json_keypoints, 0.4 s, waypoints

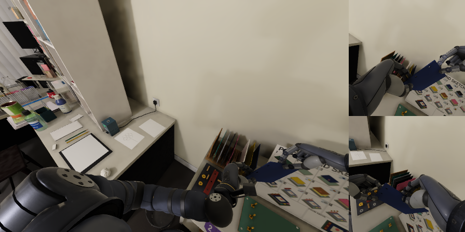R 498 -206 342, -13 33 -94, 85 53 6, 0, tips 16 42 124, 24 54 125, 7 54 125, -10 43 56, -22 42 50. L 443 -120 274, 50 -76 -42, -84 -55 -2, 16, tips 15 -32 124, 24 -62 125, 7 -62 125, -10 -40 66, -22 -39 60. Base. Camera 125 40 740, 67 37 -64, 48 -88 0
{"right": {"points": [514.2, -244.9, 454.4, 489.8, -211.0, 341.4, 506.7, -200.5, 342.7], "thumb": [15.5, 41.8, 124.2], "index": [24.2, 54.4, 125.1], "middle": [6.9, 54.4, 124.7], "ring": [-10.4, 42.6, 56.0], "little": [-22.0, 42.3, 50.5]}, "left": {"points": [382.3, -29.4, 324.0, 427.9, -129.8, 273.4, 457.6, -110.3, 274.0], "thumb": [15.3, -31.6, 124.2], "index": [23.7, -62.3, 125.4], "middle": [6.6, -61.9, 125.5], "ring": [-10.3, -40.1, 66.1], "little": [-21.5, -39.3, 59.7]}, "base": [0.0, 0.0, 0.000]}

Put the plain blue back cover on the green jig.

{"right": {"points": [514.1, -244.3, 454.7, 489.5, -210.6, 341.7, 506.9, -199.7, 343.0], "thumb": [17.4, 59.3, 117.1], "index": [22.0, 45.5, 121.5], "middle": [5.4, 46.2, 121.2], "ring": [-10.1, 42.4, 56.2], "little": [-21.6, 42.3, 50.4]}, "left": {"points": [382.8, -29.8, 324.2, 431.7, -128.1, 273.8, 455.0, -112.8, 274.3], "thumb": [15.3, -35.6, 124.2], "index": [23.7, -57.8, 125.4], "middle": [6.6, -56.9, 125.5], "ring": [-10.4, -40.1, 65.9], "little": [-21.3, -39.3, 59.8]}}
